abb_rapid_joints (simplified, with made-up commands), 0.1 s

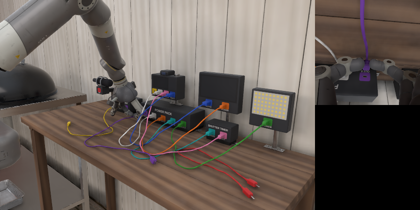R joints 26 46 48 103 -80 42 -41, 706 96 33, 39 1 -92, -2 100 0, 8, tips 0 -18 158, 30 121 160, 0 14 160, -30 126 156. Torso joints 722. Base. Camera -51 -783 392, 70 67 -25, 69 -72 0
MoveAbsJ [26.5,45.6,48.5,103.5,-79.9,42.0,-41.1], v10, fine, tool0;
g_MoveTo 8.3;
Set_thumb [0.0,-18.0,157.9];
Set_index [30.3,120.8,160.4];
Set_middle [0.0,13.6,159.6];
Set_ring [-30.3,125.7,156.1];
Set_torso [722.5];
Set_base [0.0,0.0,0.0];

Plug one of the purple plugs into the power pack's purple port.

MoveAbsJ [27.0,46.5,49.4,102.0,-77.6,44.0,-45.0], v60, fine, tool0;
g_MoveTo 0.0;
Set_thumb [0.0,-6.9,150.3];
Set_index [30.3,125.9,155.1];
Set_middle [0.0,-3.4,149.3];
Set_ring [-30.3,126.5,155.5];
Set_base [-0.1,0.0,0.0];
